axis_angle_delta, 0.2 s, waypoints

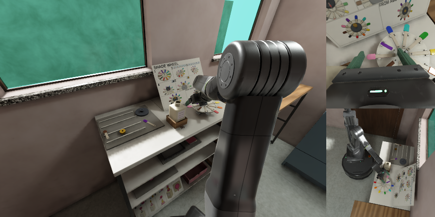R 545 381 75, 38 57 -73, 83 -55 0, 96. Base. Head 42 34. Camera -103 61 496, 62 56 -55, 67 -74 0

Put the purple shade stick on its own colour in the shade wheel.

position: -0.3 0.7 3.1; rotation: -0.05 0.04 1.00 1.0; gripper: 5.6
base: 0.0 0.0 0.0
